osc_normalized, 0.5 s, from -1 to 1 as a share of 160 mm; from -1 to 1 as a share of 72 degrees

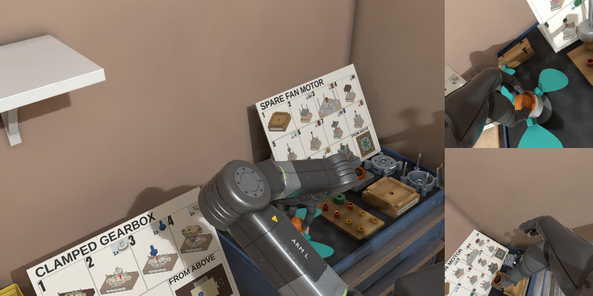R 329 -308 376, 83 35 -43, 38 -92 -1, 96, tips 15 -12 123, 21 106 124, 4 106 125, -13 107 122, -28 104 102. L 446 124 91, 0 1 -100, -91 -42 0, 27, tips 16 -25 124, 24 -66 125, 6 -67 125, -10 -41 64, -21 -40 57. Base. Camera -369 597 886, 80 -28 -53, -35 -94 -3

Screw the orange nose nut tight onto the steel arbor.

[-0.002, 0.004, 0.002, 0.000, 0.000, 0.000, -1.00, 0.000, 0.000, 0.000, 0.000, 0.000, 0.000, 0.000, 0.000, 0.000, 0.000, 0.000, 0.000, 0.000, 0.000, 0.000, -0.003, -0.001, -0.006, 0.003, 0.005, -0.724, 0.77, 0.000, 0.000, 0.000, 0.000, 0.000, 0.000, 0.000, 0.000, 0.000, -0.003, 0.000, -0.028, -0.003, -0.001, -0.022, 0.000, 0.000, 0.000]
